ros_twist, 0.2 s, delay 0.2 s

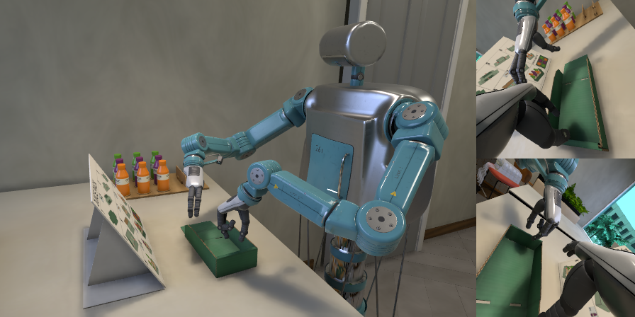R 517 -111 970, 5 14 -99, 36 92 15, 96, tips 16 -36 107, 21 130 107, 4 130 108. L 455 34 947, -5 4 -100, -64 77 6, 17, tips 15 -24 124, 16 -69 126, 7 -43 74. Base. Camera 787 809 1408, -39 -88 -27, -92 40 2

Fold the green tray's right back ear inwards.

right_twist: {linear: {x: 0.048, y: -0.030, z: -0.008}, angular: {x: 0.67, y: -0.19, z: 0.05}}
right_gripper: {position: 0.096}
right_thumb: {thumb_x: 0.000, thumb_y: 0.000, thumb_z: 0.000}
right_index: {index_x: 0.000, index_y: 0.000, index_z: 0.000}
right_middle: {middle_x: 0.000, middle_y: 0.000, middle_z: 0.000}
left_twist: {linear: {x: -0.001, y: -0.039, z: -0.063}, angular: {x: -0.04, y: -0.07, z: 0.55}}
left_gripper: {position: 0.017}
left_thumb: {thumb_x: 0.000, thumb_y: 0.000, thumb_z: 0.000}
left_index: {index_x: 0.000, index_y: 0.000, index_z: 0.000}
left_middle: {middle_x: 0.000, middle_y: 0.000, middle_z: 0.000}
cmd_vel: {linear: {x: 0.000, y: 0.000}, angular: {z: 0.00}}
